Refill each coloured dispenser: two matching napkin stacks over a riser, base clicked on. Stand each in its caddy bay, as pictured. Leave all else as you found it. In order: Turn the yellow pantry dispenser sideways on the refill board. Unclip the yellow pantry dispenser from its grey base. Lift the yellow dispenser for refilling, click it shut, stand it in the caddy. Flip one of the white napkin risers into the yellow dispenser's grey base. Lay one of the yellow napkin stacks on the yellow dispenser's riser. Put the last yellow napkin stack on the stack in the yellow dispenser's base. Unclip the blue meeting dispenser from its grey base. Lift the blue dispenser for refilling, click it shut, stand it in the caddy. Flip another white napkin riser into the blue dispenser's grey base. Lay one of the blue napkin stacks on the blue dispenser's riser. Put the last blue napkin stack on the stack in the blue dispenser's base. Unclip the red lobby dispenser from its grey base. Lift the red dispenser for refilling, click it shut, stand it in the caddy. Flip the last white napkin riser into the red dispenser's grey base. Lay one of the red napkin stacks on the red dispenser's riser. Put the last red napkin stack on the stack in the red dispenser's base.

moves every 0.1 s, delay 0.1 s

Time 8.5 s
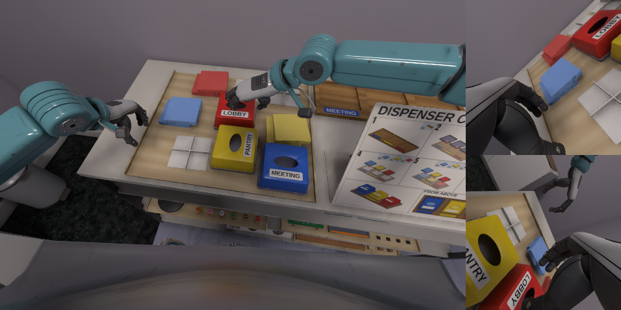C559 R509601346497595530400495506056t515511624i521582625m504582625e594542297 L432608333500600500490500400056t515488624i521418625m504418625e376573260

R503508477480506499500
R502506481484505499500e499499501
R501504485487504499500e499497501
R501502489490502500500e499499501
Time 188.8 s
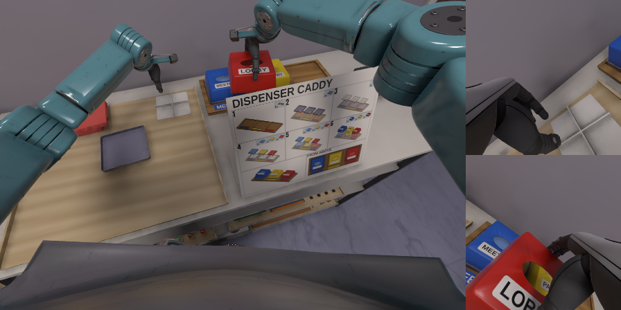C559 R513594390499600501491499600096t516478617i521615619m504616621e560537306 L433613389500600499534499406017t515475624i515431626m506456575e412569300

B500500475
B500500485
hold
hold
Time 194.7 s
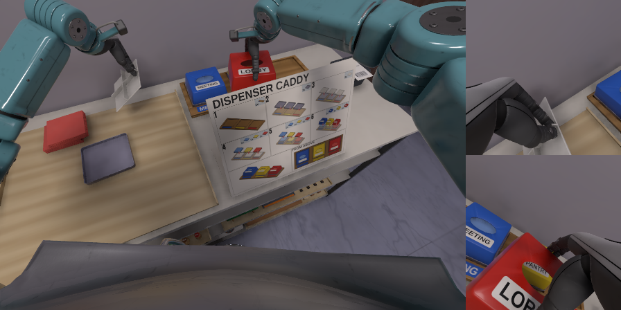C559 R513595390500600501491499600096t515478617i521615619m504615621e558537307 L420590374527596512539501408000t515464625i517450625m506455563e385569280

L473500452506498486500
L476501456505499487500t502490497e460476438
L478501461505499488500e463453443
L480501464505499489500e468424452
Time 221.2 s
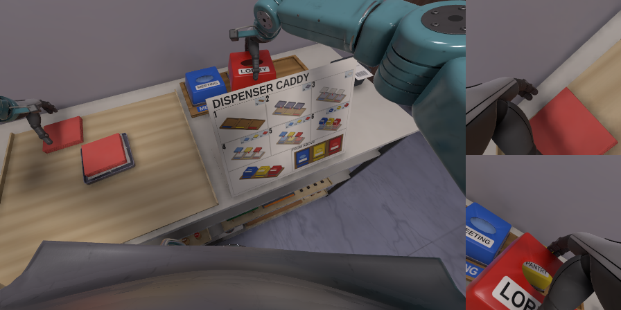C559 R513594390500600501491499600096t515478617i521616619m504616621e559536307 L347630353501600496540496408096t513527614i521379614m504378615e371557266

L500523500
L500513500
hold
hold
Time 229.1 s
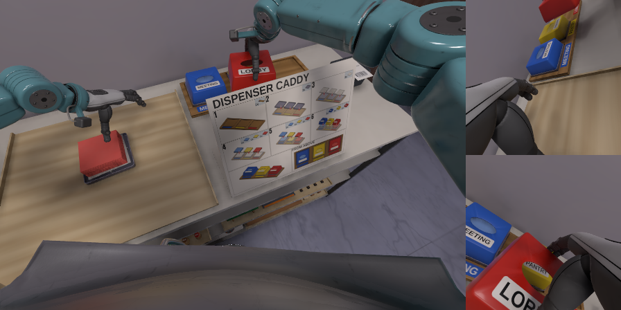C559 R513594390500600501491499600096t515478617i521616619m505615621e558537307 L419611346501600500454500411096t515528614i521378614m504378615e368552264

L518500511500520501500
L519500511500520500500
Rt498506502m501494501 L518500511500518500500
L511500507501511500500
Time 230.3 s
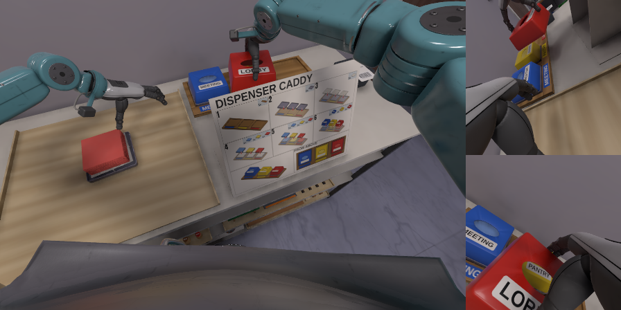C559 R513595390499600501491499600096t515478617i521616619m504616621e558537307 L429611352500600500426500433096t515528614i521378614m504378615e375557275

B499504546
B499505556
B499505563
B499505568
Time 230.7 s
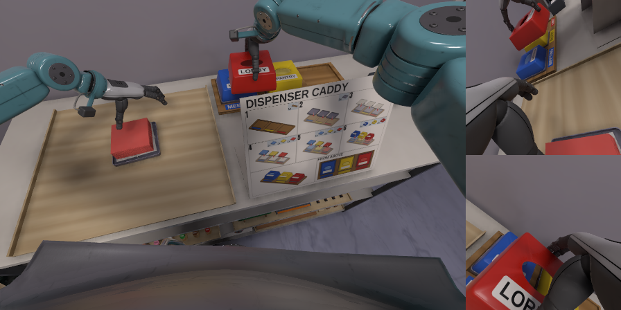C559 R513594390500600500491499600096t515478617i521616619m504616621e558537307 L429612352500600500426500433096t515528614i521378614m504378615e375557275

B499506572
B499506574
B499506574
B500506572
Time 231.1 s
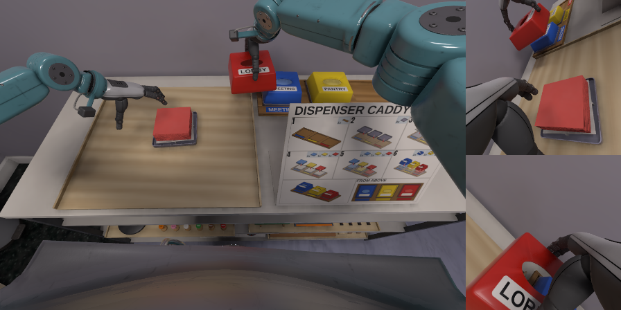C559 R513595390500600500491500600096t515478617i521616619m504616621e558537307 L429612352500600500426500433096t515528614i521378614m504378615e376557275

B500505567
B499504560
B499504552
B499504543
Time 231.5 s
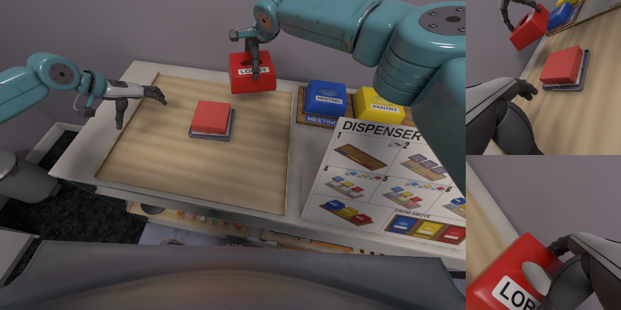C559 R513594390500600500491500600096t515478617i521616619m504616621e558537307 L429612352500600500426500433096t515528614i521378614m504378615e375557275

B500503533
B500502521
B500501509
Rt498505502m500493502
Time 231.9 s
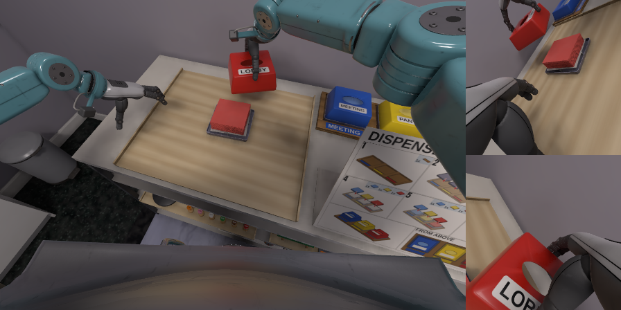C559 R513594390500600501491499600096t515478617i521616619m504616621e558537307 L429612352500600500426500433096t515528614i521378614m504378615e376557275

hold
hold
hold
R491507483500507501500
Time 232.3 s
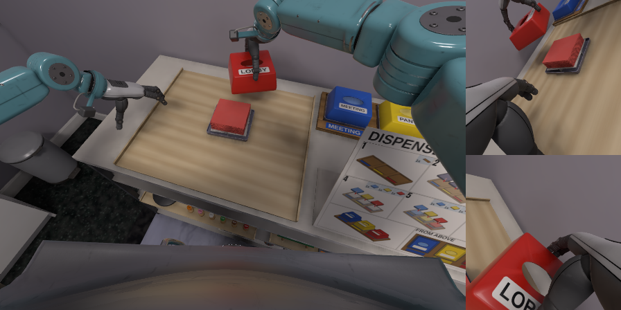C559 R513594390500600501491499600096t514478617i521615619m504615621e558537307 L429612352500600500426500433096t515528614i521378614m504378615e375557275

R483514466500514502500
R480517459501518502500
R480517460501518501500
R482523465500515501500e491505500
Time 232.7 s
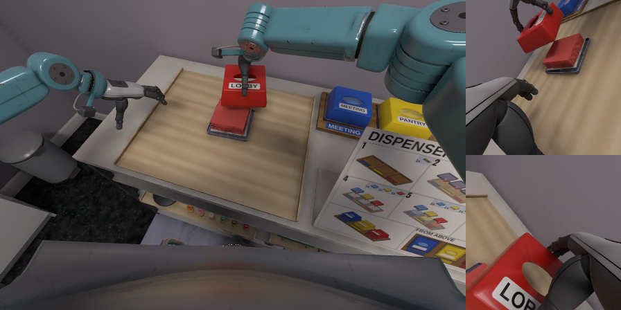C559 R505601375498600502514498599096t514478617i521615619m504615621e561536307 L429611352500600500426500433096t515528614i521378614m504378615e375557275

R486528473499511501500e489510500
R493519485499506501500e493508500
R497507495t500506502
hold
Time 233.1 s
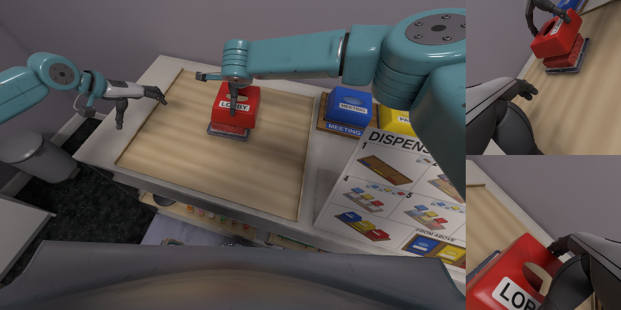C559 R501609367497600502524499597096t514478617i521615619m504615621e558539307 L429612352500600500426500433096t515528614i521378614m504378615e376557275

hold
hold
R491507501501501499500
R482516501501501497500
R485523500502500496500e478527497
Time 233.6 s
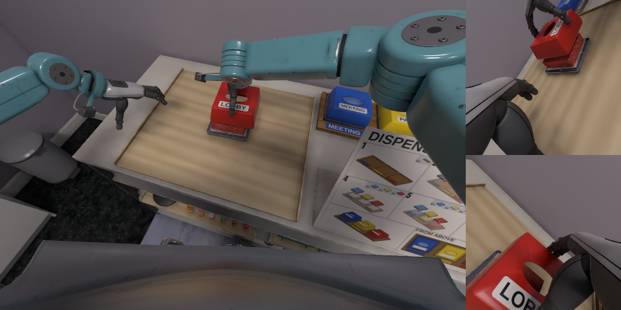C559 R499611368497600503525498597096t515478617i521615619m504615621e552542307 L429612352500600500426500433096t515528614i521378614m504378615e375557275

R494526500502500495500e489533494
R500524499502500497500e494529495
R500518499501500498500e496521495
R497510499e497514496
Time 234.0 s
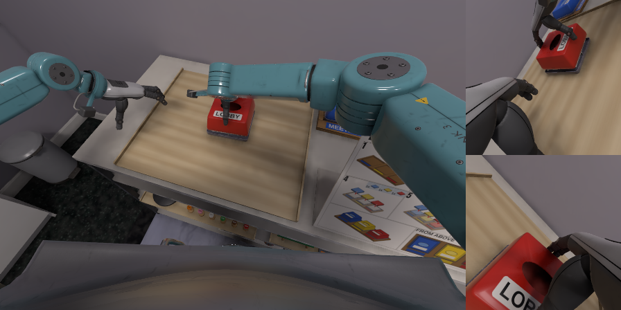C559 R496621368503600505524495597096t515478617i521615619m504615621e549553304 L429611352500600500426500433096t515528614i521378614m504378615e375557275

R496504498e497509497
R497502500498500501500e497506498
R499503501496500502500e497505499
R499503502496500501500
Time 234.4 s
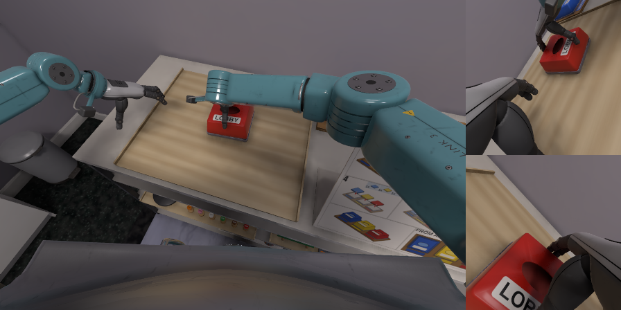C559 R495623368503600503524497597096t515478617i521615619m504615621e547557303 L429612352500600500426500433096t515528614i521378614m504378615e375557275

Re498505498
R500500500501500502500
R501501499501500504500
R502502500501500504500e510507499
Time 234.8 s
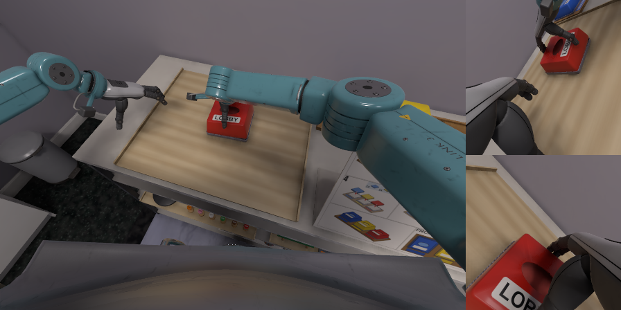C559 R495624368501600501524499597096t515478617i521615619m504615621e549558303 L429611352500600500426500433096t515528614i521378614m504378615e375557275

R502502500501500504500e509507499
R502503500
R501503500
R501503500
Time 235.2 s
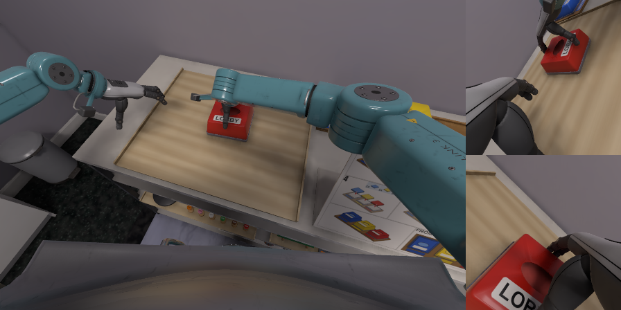C559 R496625368496600502524499597096t514478617i521615619m504615621e551560303 L429611352500600500426500433096t515528614i521378614m504378615e375557275

hold
Rt501506502
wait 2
R499505500t501511504i499492503m500492502
R499510500t502516505i499489504m500490502
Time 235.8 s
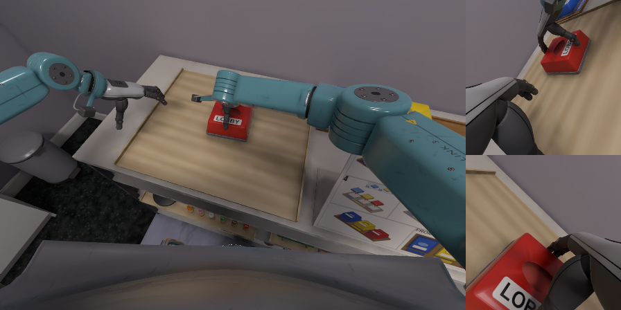C559 R496625368496600502524499597096t515478617i521615619m504615621e551560303 L429611352500600500426500433096t515528614i521378614m504378615e375557275

R500514500
R500517500m501490502
R500517500t501515505i500486505m501491502
hold
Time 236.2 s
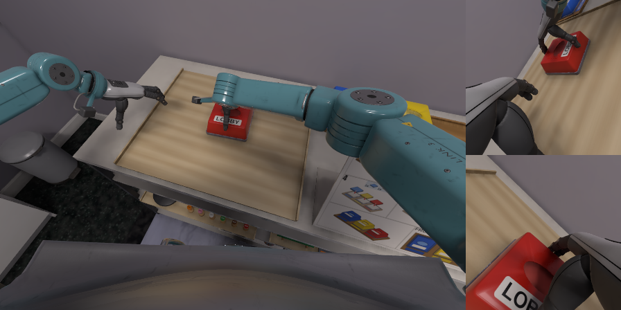C559 R495627369496600503524498597096t514478617i520615619m503615620e550562303 L429611352500600500426500433096t515528614i521378614m504378615e375557276

hold
hold
Re497498500
Re495490503
Re494487503
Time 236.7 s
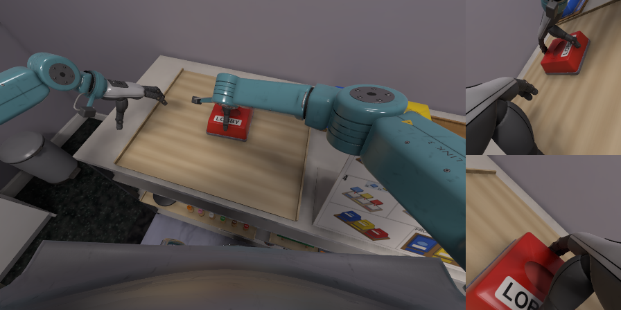C559 R495627369496600503524498597096t514478617i520615619m504616620e550559304 L429611352500600500426500433096t515528614i521378614m504378615e375557276

Re493488503
Re492489502
hold
Re495501499
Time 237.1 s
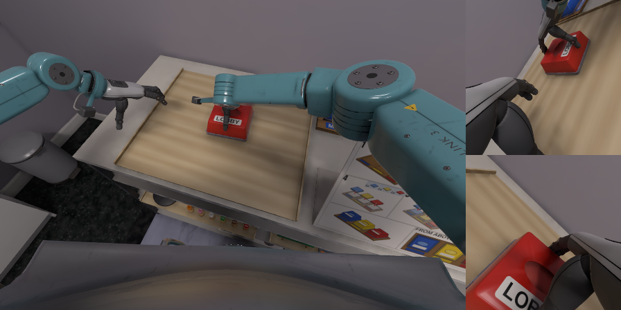C559 R495627369496600503524498597096t514477617i520615619m504616620e548552305 L429611352500600500426500433096t515528614i521378614m504378615e375557276

hold
hold
R501514500
R502513499
R502507499t501514505i501487505e503510498
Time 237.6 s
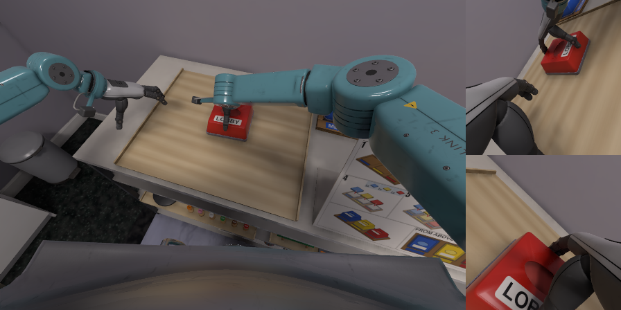C559 R496627369496600503524498597096t514477617i520615619m504616620e548551305 L429611352500600500426500433096t515528614i521378614m504378615e375557276

R501502500498501500500e505510498
R501501500e503507499
Rt501513504i499488504m500492502e501503499
hold
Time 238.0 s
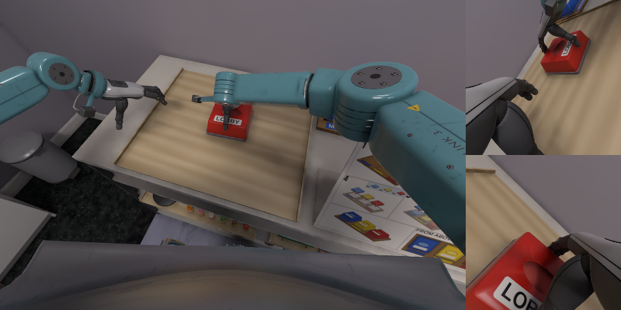C559 R496626368496600502525499597096t515477617i521615619m505615621e550553304 L429611352500600500426500433096t515528614i521378614m504378615e375556275

hold
Rt500512504
R501500499
R501496499
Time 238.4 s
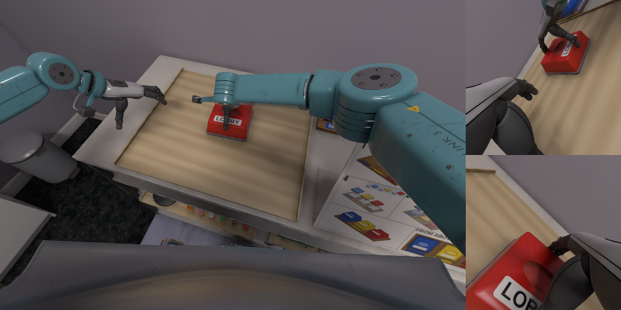C559 R496626368496600502525499597096t515478617i521615619m505616621e550554304 L429611352500600500426500433096t515528614i521378614m504378615e375557275

R500494500
hold
hold
hold
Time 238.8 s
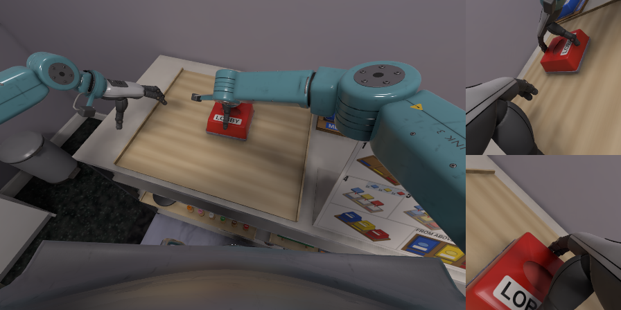C559 R496625368496600501525500597096t516478617i521615619m504616621e550553305 L429611352500600500426500433096t515528614i521378614m504378615e375557275

R501481500e508499501
R503464500e514492503
R510457501
R519460502
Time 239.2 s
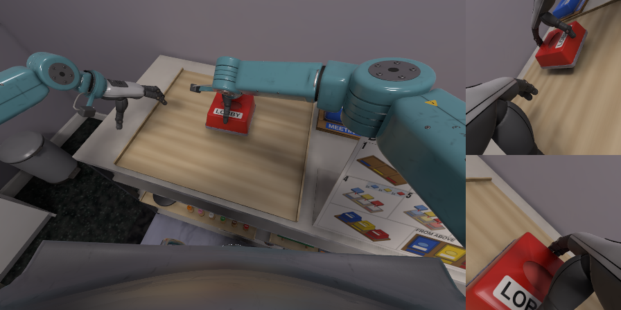C559 R498613368496600501525500597096t516478617i521615619m504616621e555550306 L429612352500600500426500433096t515528614i521378614m504378615e375557275

R533469504
R544481504500501500500
R550491505t498511504i500488504e542491496
R552497505500501500500e541493493
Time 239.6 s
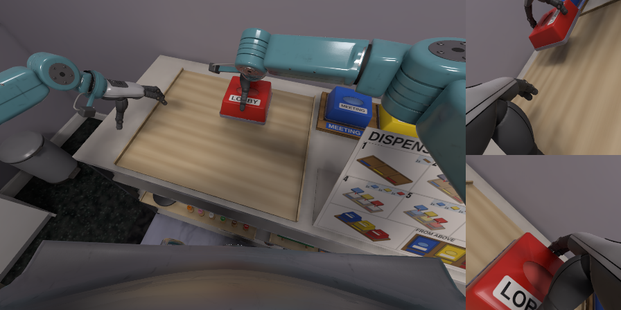C559 R515604369496600502526499597096t516478617i521615619m504615621e571544305 L429612352500600500426500433096t515528614i521378614m504378615e375557275

R553499505e540496490
R553500505500501500500e538498488
R553500505500502500500e535498487
R553500505e533497486
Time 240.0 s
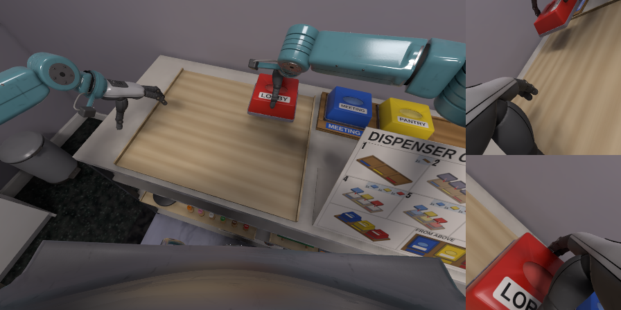C559 R537604372496600502528499596096t515477617i521614619m504615621e588543300 L429612352500600500426500433096t515528614i521378614m504378615e375557275

R553499506500501500500e532497484
R553498506e529498484
R553498506500501500500e526498483
R553498505501502500500e524498483
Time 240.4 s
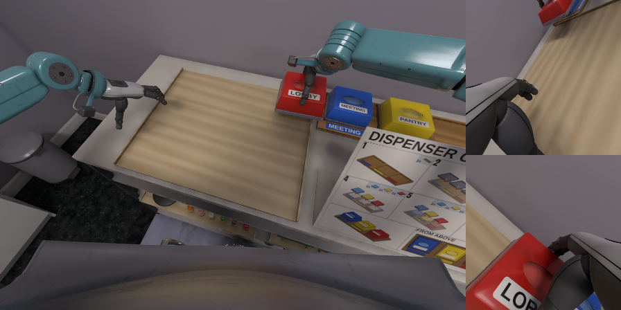C559 R560604374496600502529499596096t515477617i521614619m504615621e601542293 L429611352500600500426500433096t515528614i521378614m504378615e375557275

R553499505e521498484
R553500505500501499500e519499484
R553499506500501499500e515500487
R553499505e513500489
